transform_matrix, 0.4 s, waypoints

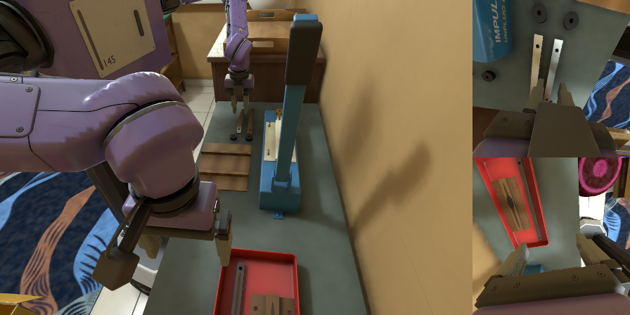R 482 -328 196, 0 0 -100, -96 -29 0, 94. L 306 262 52, 0 0 -100, -96 -29 0, 30. Base. Camera 624 -451 524, -32 67 -67, 91 40 -4
right matrix: 0.290 -0.957 -0.002 0.482 -0.957 -0.290 -0.001 -0.328 0.000 0.002 -1.000 0.196; gripper: 0.094
left matrix: 0.287 -0.958 0.000 0.306 -0.958 -0.287 0.001 0.262 -0.001 0.000 -1.000 0.052; gripper: 0.030
base: 0.000 0.000 0.000

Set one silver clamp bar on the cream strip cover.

left matrix: 0.288 -0.958 0.000 0.306 -0.958 -0.288 0.001 0.262 -0.001 0.000 -1.000 0.015
